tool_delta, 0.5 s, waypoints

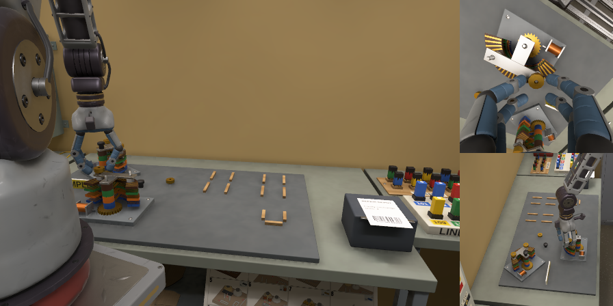R -324 271 738, 0 100 -1, -94 0 -34, 31, tips 18 -23 147, 18 24 147, -18 23 147, -18 -23 146. Base. Camera 388, 0 31 95, 100 -1 0

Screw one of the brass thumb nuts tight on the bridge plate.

R510516500500500369489t500505500i500494499m500494500r500504501 B500500500
